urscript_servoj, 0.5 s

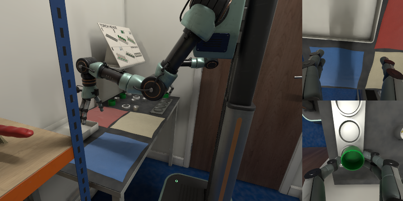R joints -18 44 111 41 -87 14, 335 -403 827, 0 0 -100, 100 0 -1, 46, tips 0 -33 145, 12 30 147, -12 30 147. L joints 25 0 81 0 -106 90, 544 237 876, 0 0 -100, 0 -100 0, 126, tips 0 75 145, 12 -74 147, -12 -74 147. Torso joints 780. Base. Camera 58 830 1216, 29 -89 -34, -95 -32 3
servoj([-0.3204, 0.7687, 1.9356, 0.7199, -1.5238, 0.2493]) # right
rq_move(162) # right
set_thumb([0.000, -0.033, 0.145]) # right
set_index([0.012, 0.030, 0.147]) # right
set_middle([-0.012, 0.030, 0.147]) # right
servoj([0.4325, 0.0002, 1.4223, 0.0001, -1.8555, 1.5707]) # left
rq_move(0) # left
set_thumb([0.000, 0.075, 0.145]) # left
set_index([0.012, -0.074, 0.147]) # left
set_middle([-0.012, -0.074, 0.147]) # left
set_torso([0.780])
set_base([0.000, 0.000, 0.0000])

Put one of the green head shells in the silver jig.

servoj([-0.3655, 0.8135, 1.9074, 0.7529, -1.4498, 0.2434]) # right
rq_move(192) # right
set_thumb([0.000, -0.020, 0.142]) # right
set_index([0.012, 0.019, 0.144]) # right
set_middle([-0.012, 0.019, 0.144]) # right
servoj([0.4324, -0.0003, 1.4225, -0.0012, -1.8552, 1.5706]) # left
set_base([0.000, 0.000, -0.0001])
